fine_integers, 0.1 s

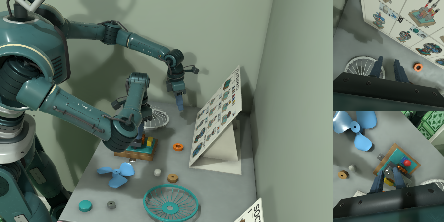R 392 43 93, -1 0 -100, -57 82 1, 27. L 585 238 112, 21 0 -98, 3 -100 0, 32. Base. Camera 273 -1269 882, 15 87 -46, 99 -13 8
39228,4290,9299,9405,-29937,-82,2747,58533,23814,11232,-31222,-475,-3293,3214,0,0,0

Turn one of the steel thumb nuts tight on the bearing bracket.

39229,4292,9299,13229,-28447,-74,3828,58557,23802,11217,-31227,-475,-3288,3214,-9,8,-1
